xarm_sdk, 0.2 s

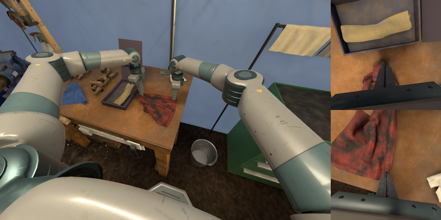R 703 148 78, 0 4 -100, 98 18 1, 2. L 657 372 98, 0 -4 -100, 100 0 0, 2. Base. Head 18 50. Camera 131 28 643, 61 20 -77, 31 -95 0
right.set_servo_cartesian([702.9, 148.2, 78.4, 179.3, -2.4, 100.6])
right.set_gripper_position(17)
left.set_servo_cartesian([656.8, 371.9, 98.5, -179.9, 2.5, 89.9])
left.set_gripper_position(17)
base.move(0.0, 0.0, 0.0)
head.move(17.9, 50.0)

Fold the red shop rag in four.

right.set_servo_cartesian([679.5, 134.6, 115.3, 179.6, -3.4, 94.0])
right.set_gripper_position(0)
left.set_servo_cartesian([663.5, 365.2, 125.2, -179.7, 3.7, 90.0])
left.set_gripper_position(0)
base.move(-0.1, 0.2, 0.0)
